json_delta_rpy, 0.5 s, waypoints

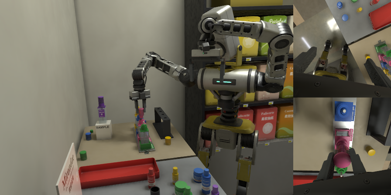R 276 -421 1013, 2 2 -100, -82 57 0, 33. L 404 -9 1237, 0 0 -100, 0 -100 0, 110. Base. Camera 1290 244 1395, -83 -51 -24, -51 86 -5

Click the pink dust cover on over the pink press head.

{"right": {"position": {"x": 0.3, "y": -0.4, "z": -26.9}, "rotation": {"roll": 2.5, "pitch": -2.1, "yaw": 0.0}, "grip": 0.22}, "left": {"position": {"x": -0.1, "y": -0.3, "z": 0.0}}}
